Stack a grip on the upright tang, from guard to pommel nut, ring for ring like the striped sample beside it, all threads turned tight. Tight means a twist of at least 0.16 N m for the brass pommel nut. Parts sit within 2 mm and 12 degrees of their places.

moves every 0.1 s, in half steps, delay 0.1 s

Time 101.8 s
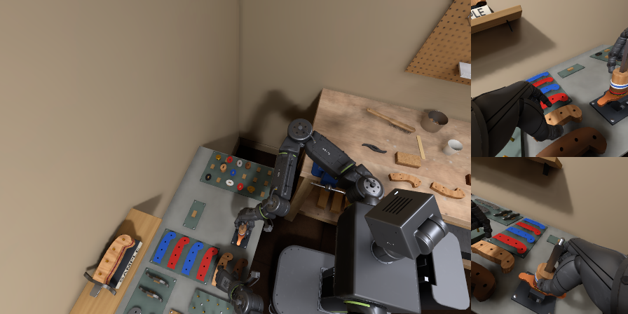C559 R503754318484591463406497535018t513518604i513561605m506538553r492535548l482535543e560698396 L490756280510592539593505464024t513486604i513436606m506464562r492466555l482467550e523691186

Rm500498506l501498503
R502498506i500501500m500499506l501499504
R506498525m500500505r500501504l500500503
R508500554l500500502
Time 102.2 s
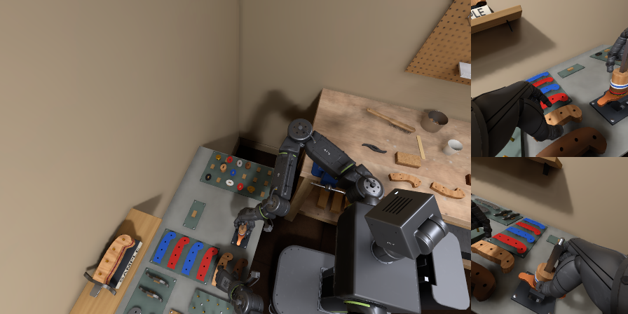C559 R503754319484591463406497535022t513515604i512564605m506536559r492534551l482533547e560698396 L489756280510592539593505464024t513486604i513436606m506464562r492466555l482467550e523691186

R510508589e579498554
R510516616498498501500r500500502l500500501e601502559
R507526634l500500501e614506560
R505532643499498502500l500500501e616510551
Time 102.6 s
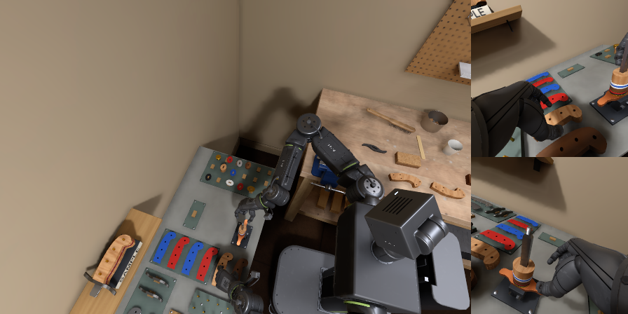C559 R504755332484591462406498534023t513515604i512564605m506537562r492535555l482533548e569698402 L490756280510592539593505464024t513486604i513436606m506464562r492466555l482467550e523691186

R504538645r500499501l500500501e611510542
R502540646
R501542644500498500500l500500501
R500542640
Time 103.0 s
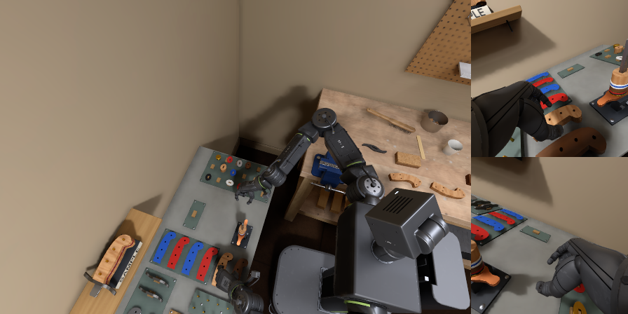C559 R504761354483591461406497534023t513515604i512564605m506537562r492534556l482533549e586700410 L490756281510592539593505464024t513486604i513436606m506464562r492466555l482467550e523691186

R499538623
R501530600501500502500
R501520565
hold
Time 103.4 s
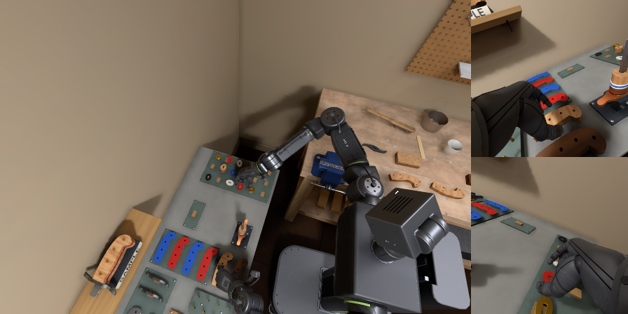C559 R504767372484591461406497533023t513515604i512564605m506537562r492534556l482533550e596701412 L490756281510592539593505464024t513486604i513436606m506464562r492466555l482467550e523691186

R502502512
hold
hold
hold
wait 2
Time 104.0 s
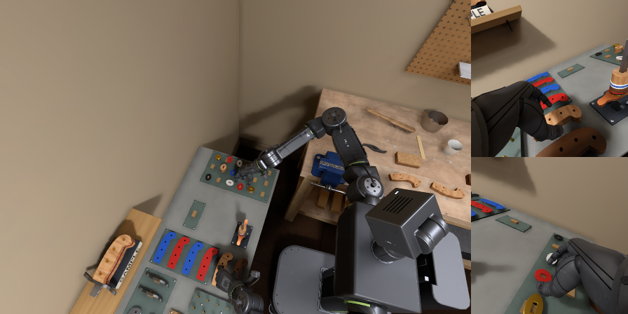C559 R504768375483591461406497533023t513515604i512564605m506537562r492534556l482533550e598701412 L490756281510592539593505464024t513486604i513436606m506464562r492466555l482467550e523691186

hold
R501498496
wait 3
R502500499
hold
hold
R494510500
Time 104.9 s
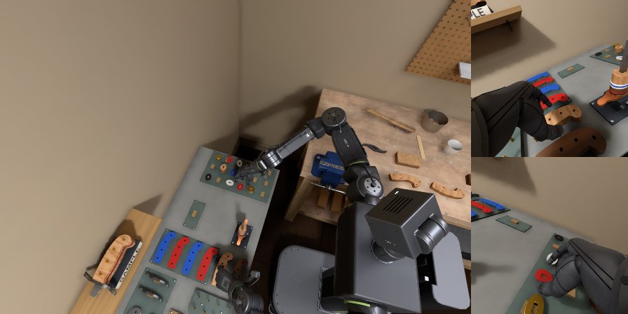C559 R503768375483591461406497533023t513515604i512564605m506537562r492534556l482533550e597701412 L490756281510592539593505464024t513486604i513436606m506464562r492466555l482467550e523691186

R488522502
R486536502498502501500
R488540502
R494536502e478508496
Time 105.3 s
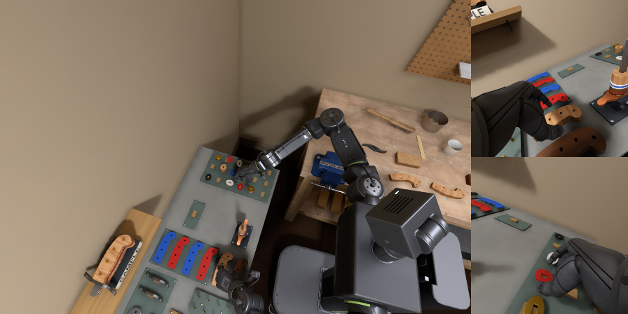C559 R502770375483591461406497533023t513515604i512564605m506537562r492534556l482533550e595702412 L490756281510592539593505464024t513486604i513436606m506464562r492466555l482467550e523691186

R498524501t500502500i500497500
R499512498t500505500i500495500
Ri500495500
Ri500495500
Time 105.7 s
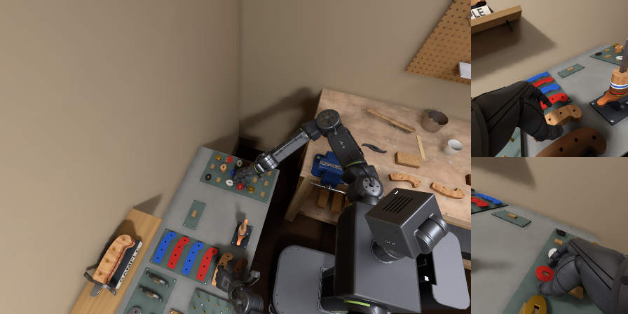C559 R501775375483590461406497534020t513517604i513562605m506537562r492534556l482533550e593703412 L490756281510592539593505464024t513486604i513436606m506464562r492466555l482467550e523691186

R501500498t500503500i500495500
Rt500501500i500497500
Rt501504499i501495499r500500499
Rt501510498i502490497m500500498r500500497l501500498
Rt501515496i502486495m500500497
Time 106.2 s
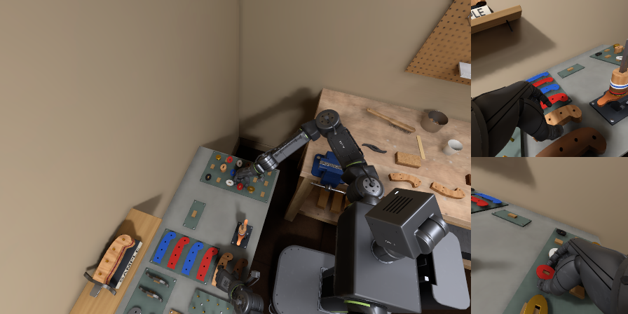C559 R501775375483590461406497534015t513519604i513558606m506537562r492534556l482533550e592703412 L490756281510592539593505464024t513486604i513436606m506464562r492466555l482467550e523691186

Ri502487496
Rt501516496i501487496m500500497r500500498l500500498
R501494498m500500497r500500498
R503478489r500500498l500500498
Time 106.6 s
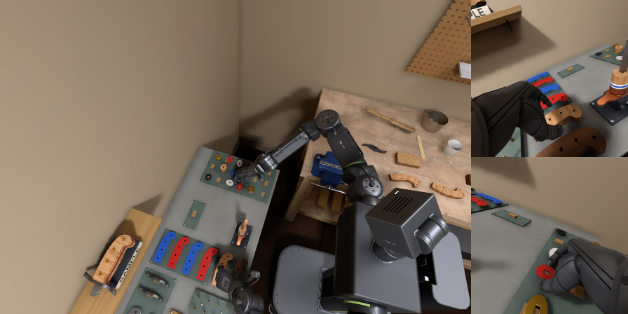C559 R501776375483590461406497534013t513520604i513556605m506537559r492534553l482533548e592704412 L490756281510592539593505464024t513486604i513436606m506464562r492466555l482467550e523691186

R503456476m500500497r500500498l500500498
R503432453
R503412434m500500498r499500498l500501498
R504402417
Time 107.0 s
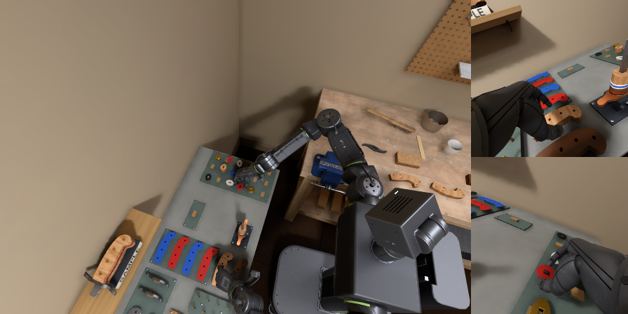C559 R501771372483590461406497534013t513520604i512556605m506537555r492534550l482533545e593702412 L490756281510592539593505464024t513486604i513436606m506464562r492466555l482467550e523691186

R503398407m500501498r500501498l500501498
R506400400499498498500e464462490
R505402398
R506404394
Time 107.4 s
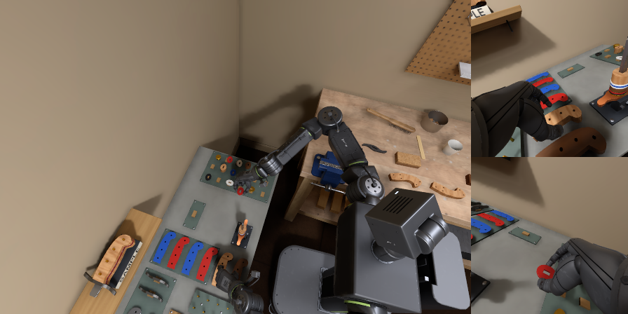C559 R501756359483590461406497534014t513520604i512556605m506538553r492534548l482534543e591698411 L490756281510592539593505464024t513486604i513436606m506464562r492466555l482467550e523691186

R505408392r499501499l500501500
R507412389
R506416388499498498500e424446462
R507424383e417444452
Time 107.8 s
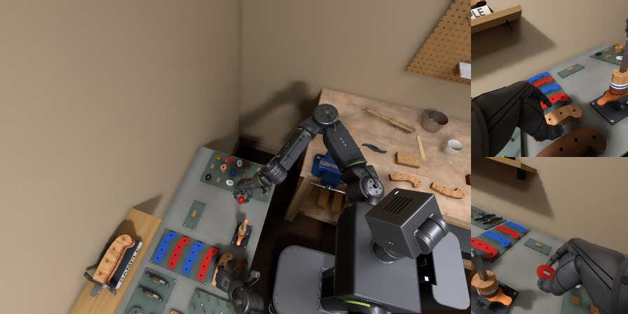C559 R502742343484590461406498534014t513520604i512556605m506538553r491535547l482535543e582692408 L490756281510592539593505464024t513486604i513436606m506464562r492466555l482467550e523691186

R506436381e415444446
R506460394
R505482413
R506496444498500501500
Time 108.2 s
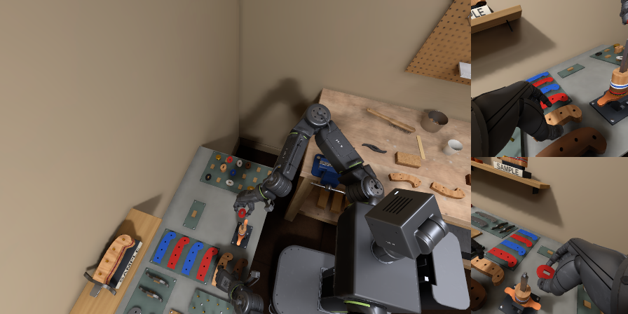C559 R502731326485591461406498533014t513520604i512556605m506538553r491535547l482535543e570683401 L490756280510592539593505464024t513486604i513436606m506464562r492466555l482467550e523691186

R505502469
hold
R503500497
hold
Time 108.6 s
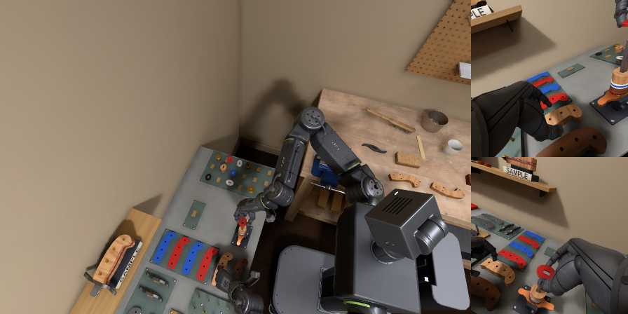C559 R503731319485590460406499533014t513520604i512556605m506538553r491535547l482535543e564682397 L489756280510592539593505464024t513486604i513436606m506464562r492466555l482467550e523691186

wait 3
R502498501
hold
hold
R502502501
R502504501499498498500
R502510501
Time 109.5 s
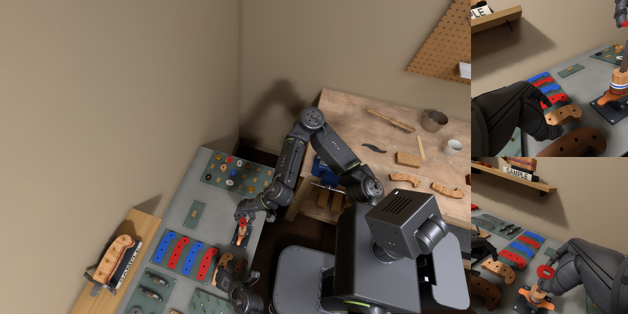C559 R503731319485590460406499533014t513520604i512556605m506538553r491535547l482535543e564682397 L490756280510592539593505464024t513486604i513436606m506464562r492466555l482467550e523691186

R502514501
R502520501
R502526499
R502534499
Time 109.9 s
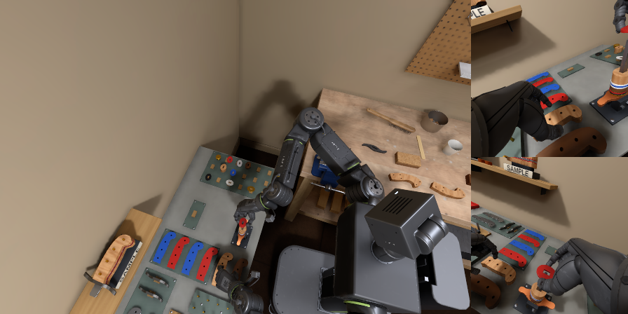C559 R503733319486590459405499532014t513520604i512556605m506538553r491535547l482535543e564683397 L490756280510592539593505464024t513486604i513436606m506464562r492466555l482467550e523691186

R502542499
R502558499e486530496
R502572501e487536498
R502570501
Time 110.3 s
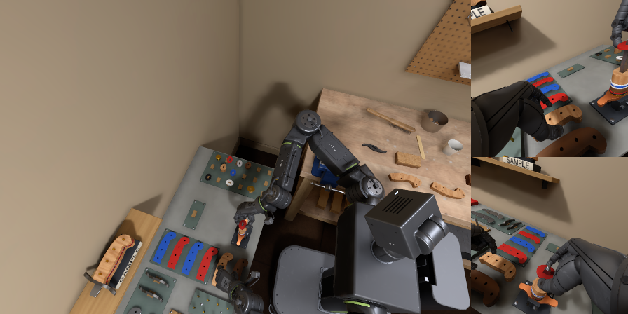C559 R503740319486590460405500532014t513520604i512556605m506538553r491535547l482535543e563687397 L490756280510592539593505464024t513486604i513436606m506464562r492466555l482467550e523691186

R504560501t500511498i502490498r500501500
R504542499t500504499i501497499
R502528499t500499500i500501500r500499500
R502516499t500498500r500499500
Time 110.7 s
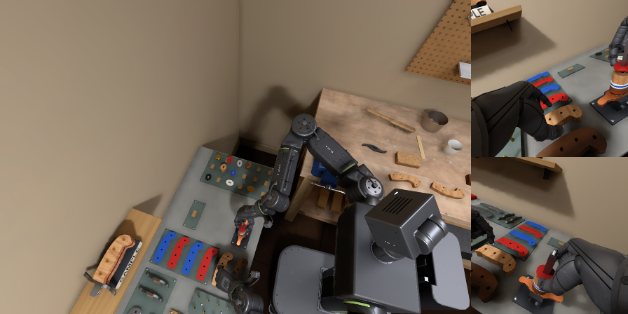C559 R503750319486590459405500532015t513520604i513557605m506538553r491536547l482535543e561692397 L489756280510592539593505464024t513486604i513436606m506464562r492466555l482467550e523691186

Rt500498500i499501500
Rt500498500i500502500
Rt500497500i500504500
Rm500500501r500500501l500500501
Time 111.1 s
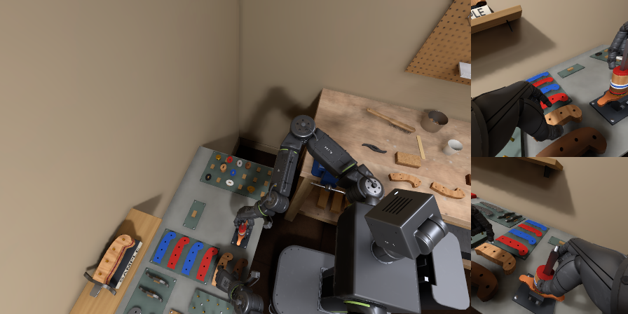C559 R503751319486590459405500532018t512517604i512559605m506538553r491535547l482535543e561694397 L490756280510592539593505464024t513486604i513436606m506464562r492466555l482467550e523691186

Ri500503500m500499504r500499503l500499503
R504498505i500502500m500500505l501498504
R504494526m500500505r500499506l500499503
R501492552i500501500m499500505
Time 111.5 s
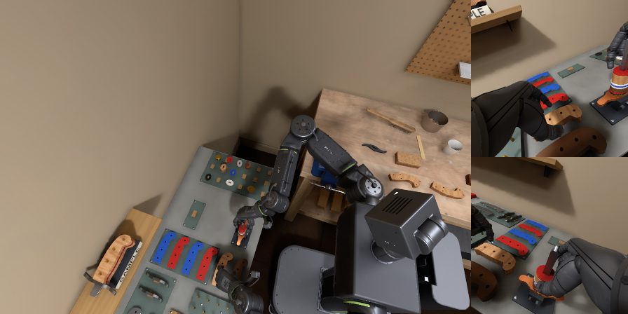C559 R503751319486590460405500532022t512515604i512563605m506537557r491534550l482534546e561694397 L489756280510592539593505464024t513486604i513436606m506464562r492466555l482467550e523691186

R486494586m499499504l500500501e562494540
R471500613501498502500t500497500i500503500m500499503l500500501e574494545
R451508628r500500501l500500501
R440516633m500500501l500500501
